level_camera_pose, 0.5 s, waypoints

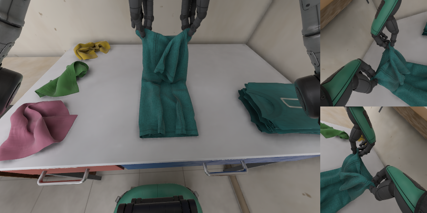R 93 121 382, 0 100 1, -61 -1 79, 0, tips 16 42 122, 19 58 125, 4 56 125, -13 52 122, -28 53 110. L -50 124 376, 0 100 -1, -54 -1 -84, 0, tips 17 -44 122, 20 -59 126, 5 -58 125, -13 -53 122, -28 -54 109. Base. Head -3 36. Camera 1142, 1 80 60, 100 -2 0
R523530346500600501439499579000t500500500i500500500m500500500r500500500l500500500 L488531344500600499446499416000t500500500i500500500m500500500r500500500l500500500 B500500500 E500500

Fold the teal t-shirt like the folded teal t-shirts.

R523531346t503523489i501483493m501493496 Lt502477489i500517493m500508496l500499500
